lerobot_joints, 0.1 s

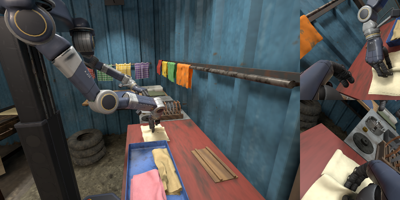R joints -26 36 -15 33 49 -54 -78, 440 138 834, 0 1 -100, -6 100 1, 11, tips 16 38 122, 23 63 123, 6 65 123, -9 40 61, -21 40 55. L joints -82 -66 57 86 -36 36 77, 402 316 973, 27 -26 -93, -66 65 -38, 45, tips 15 -17 124, 24 -77 125, 6 -77 125, -10 -40 66, -21 -39 60. Torso joints 767. Base. Camera 360 -689 1290, 8 95 -29, 99 -10 -5
{"right_j1.pos": -26.1, "right_j2.pos": 35.8, "right_j3.pos": -15.1, "right_j4.pos": 33.5, "right_j5.pos": 49.0, "right_j6.pos": -53.8, "right_j7.pos": -78.3, "right_grip.pos": 12, "right_thumb_x.pos": 16.0, "right_thumb_y.pos": 37.6, "right_thumb_z.pos": 121.8, "right_index_x.pos": 22.7, "right_index_y.pos": 63.2, "right_index_z.pos": 123.4, "right_middle_x.pos": 6.1, "right_middle_y.pos": 64.9, "right_middle_z.pos": 123.4, "right_ring_x.pos": -9.4, "right_ring_y.pos": 40.2, "right_ring_z.pos": 61.1, "right_little_x.pos": -20.9, "right_little_y.pos": 39.8, "right_little_z.pos": 55.3, "left_j1.pos": -81.7, "left_j2.pos": -65.9, "left_j3.pos": 56.6, "left_j4.pos": 86.0, "left_j5.pos": -35.7, "left_j6.pos": 35.6, "left_j7.pos": 77.1, "left_grip.pos": 47, "left_thumb_x.pos": 15.3, "left_thumb_y.pos": -16.9, "left_thumb_z.pos": 124.1, "left_index_x.pos": 23.5, "left_index_y.pos": -77.0, "left_index_z.pos": 125.0, "left_middle_x.pos": 6.3, "left_middle_y.pos": -76.8, "left_middle_z.pos": 125.2, "left_ring_x.pos": -9.8, "left_ring_y.pos": -40.3, "left_ring_z.pos": 66.2, "left_little_x.pos": -21.1, "left_little_y.pos": -38.8, "left_little_z.pos": 59.9, "t1.pos": 766.6, "forward.pos": 0.0, "left.pos": 0.0, "turn_left.pos": 0.0}

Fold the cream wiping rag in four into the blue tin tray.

{"right_j1.pos": -26.2, "right_j2.pos": 35.8, "right_j3.pos": -15.1, "right_j4.pos": 33.1, "right_j5.pos": 48.9, "right_j6.pos": -53.6, "right_j7.pos": -78.4, "right_grip.pos": 37, "right_thumb_x.pos": 15.0, "right_thumb_y.pos": 20.6, "right_thumb_z.pos": 124.8, "right_index_x.pos": 23.7, "right_index_y.pos": 71.8, "right_index_z.pos": 125.2, "right_middle_x.pos": 6.1, "right_middle_y.pos": 72.9, "right_middle_z.pos": 125.4, "right_ring_x.pos": -10.4, "right_ring_y.pos": 40.3, "right_ring_z.pos": 64.5, "right_little_x.pos": -20.8, "right_little_y.pos": 40.2, "right_little_z.pos": 58.0, "left_j1.pos": -81.8, "left_j2.pos": -65.9, "left_j3.pos": 56.6, "left_j4.pos": 85.9, "left_j5.pos": -35.7, "left_j6.pos": 35.6, "left_j7.pos": 77.1, "left_grip.pos": 47, "left_thumb_x.pos": 15.4, "left_thumb_y.pos": -16.7, "left_thumb_z.pos": 124.1, "left_index_x.pos": 23.5, "left_index_y.pos": -76.3, "left_index_z.pos": 125.0, "left_middle_x.pos": 6.3, "left_middle_y.pos": -76.9, "left_middle_z.pos": 125.1, "left_ring_x.pos": -9.9, "left_ring_y.pos": -40.1, "left_ring_z.pos": 65.4, "left_little_x.pos": -20.9, "left_little_y.pos": -38.7, "left_little_z.pos": 59.9, "t1.pos": 766.4, "forward.pos": 0.1, "left.pos": 0.0, "turn_left.pos": 0.0}
